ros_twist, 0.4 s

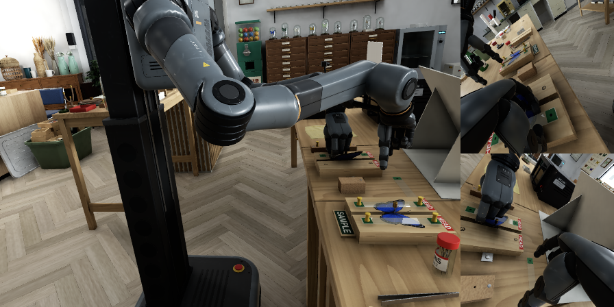R 595 -142 92, 0 0 -100, 54 84 0, 50, tips 17 1 125, 28 91 126, 6 44 74, -13 40 67. L 490 32 27, -7 0 -100, -19 98 2, 9, tips 16 -27 108, 25 -61 109, 6 -44 66, -13 -42 58. Base. Camera 323 -887 395, -16 92 -35, 99 13 -8

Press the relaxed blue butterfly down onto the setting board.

right_twist: {linear: {x: 0.033, y: 0.020, z: -0.015}, angular: {x: 0.00, y: -0.01, z: -0.69}}
right_gripper: {position: 0.032}
right_thumb: {thumb_x: 0.001, thumb_y: 0.025, thumb_z: -0.032}
right_index: {index_x: -0.003, index_y: -0.039, index_z: -0.040}
right_middle: {middle_x: 0.000, middle_y: 0.000, middle_z: 0.000}
right_ring: {ring_x: 0.000, ring_y: 0.000, ring_z: 0.000}
left_twist: {linear: {x: 0.000, y: 0.000, z: 0.000}, angular: {x: 0.00, y: 0.00, z: 0.00}}
left_gripper: {position: 0.019}
left_thumb: {thumb_x: 0.000, thumb_y: 0.011, thumb_z: 0.000}
left_index: {index_x: 0.003, index_y: -0.021, index_z: -0.001}
left_middle: {middle_x: 0.000, middle_y: 0.000, middle_z: 0.013}
left_ring: {ring_x: 0.000, ring_y: 0.004, ring_z: 0.014}
cmd_vel: {linear: {x: 0.000, y: 0.000}, angular: {z: 0.000}}
